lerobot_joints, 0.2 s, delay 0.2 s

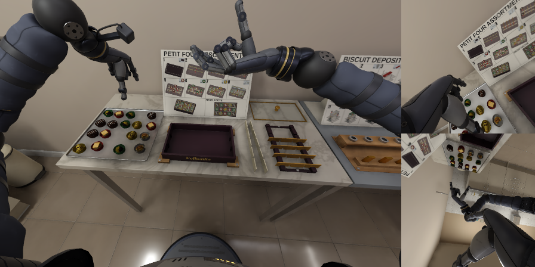R joints 89 54 -74 115 -7 20 -46, 498 -17 407, 37 66 65, -26 75 -61, 96, tips 15 -12 123, 23 106 124, 6 106 125, -10 40 67, -21 39 60. L joints 85 52 -54 107 67 -97 45, 555 255 238, 0 0 -100, -100 0 0, 72, tips 15 12 123, 15 -105 124, 6 -44 74, -10 -40 66, -21 -39 60. Torso joints 625. Base. Head 2 48. Camera 129 3 485, 67 3 -74, 4 -100 0
{"right_j1.pos": 88.6, "right_j2.pos": 53.7, "right_j3.pos": -73.9, "right_j4.pos": 115.3, "right_j5.pos": -7.1, "right_j6.pos": 20.0, "right_j7.pos": -46.5, "right_grip.pos": 100, "right_thumb_x.pos": 15.1, "right_thumb_y.pos": -12.3, "right_thumb_z.pos": 123.0, "right_index_x.pos": 23.3, "right_index_y.pos": 105.6, "right_index_z.pos": 124.3, "right_middle_x.pos": 5.9, "right_middle_y.pos": 106.3, "right_middle_z.pos": 125.3, "right_ring_x.pos": -9.8, "right_ring_y.pos": 40.0, "right_ring_z.pos": 66.5, "right_little_x.pos": -21.0, "right_little_y.pos": 38.6, "right_little_z.pos": 60.0, "left_j1.pos": 85.2, "left_j2.pos": 52.1, "left_j3.pos": -54.1, "left_j4.pos": 106.7, "left_j5.pos": 66.9, "left_j6.pos": -97.4, "left_j7.pos": 45.2, "left_grip.pos": 75, "left_thumb_x.pos": 15.2, "left_thumb_y.pos": 12.3, "left_thumb_z.pos": 123.0, "left_index_x.pos": 14.9, "left_index_y.pos": -105.4, "left_index_z.pos": 123.6, "left_middle_x.pos": 6.1, "left_middle_y.pos": -43.5, "left_middle_z.pos": 74.4, "left_ring_x.pos": -9.7, "left_ring_y.pos": -40.1, "left_ring_z.pos": 66.2, "left_little_x.pos": -21.0, "left_little_y.pos": -38.7, "left_little_z.pos": 59.9, "t1.pos": 624.7, "forward.pos": 0.0, "left.pos": 0.0, "turn_left.pos": 0.0, "pan.pos": 2.3, "tilt.pos": 47.9}

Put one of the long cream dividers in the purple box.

{"right_j1.pos": 77.8, "right_j2.pos": 51.6, "right_j3.pos": -58.5, "right_j4.pos": 116.9, "right_j5.pos": 18.7, "right_j6.pos": -3.4, "right_j7.pos": -24.6, "right_grip.pos": 100, "right_thumb_x.pos": 14.9, "right_thumb_y.pos": -12.0, "right_thumb_z.pos": 123.1, "right_index_x.pos": 23.3, "right_index_y.pos": 105.6, "right_index_z.pos": 124.3, "right_middle_x.pos": 6.0, "right_middle_y.pos": 106.3, "right_middle_z.pos": 125.3, "right_ring_x.pos": -10.0, "right_ring_y.pos": 40.5, "right_ring_z.pos": 66.1, "right_little_x.pos": -20.8, "right_little_y.pos": 38.6, "right_little_z.pos": 59.9, "left_j1.pos": 85.2, "left_j2.pos": 52.1, "left_j3.pos": -54.1, "left_j4.pos": 106.7, "left_j5.pos": 66.9, "left_j6.pos": -97.4, "left_j7.pos": 45.2, "left_grip.pos": 75, "left_thumb_x.pos": 15.1, "left_thumb_y.pos": 12.0, "left_thumb_z.pos": 123.1, "left_index_x.pos": 14.8, "left_index_y.pos": -105.7, "left_index_z.pos": 124.2, "left_middle_x.pos": 6.2, "left_middle_y.pos": -43.5, "left_middle_z.pos": 74.3, "left_ring_x.pos": -9.3, "left_ring_y.pos": -40.3, "left_ring_z.pos": 66.8, "left_little_x.pos": -20.8, "left_little_y.pos": -38.7, "left_little_z.pos": 59.7, "t1.pos": 624.2, "forward.pos": 0.0, "left.pos": 0.0, "turn_left.pos": 0.0, "pan.pos": 2.2, "tilt.pos": 48.0}
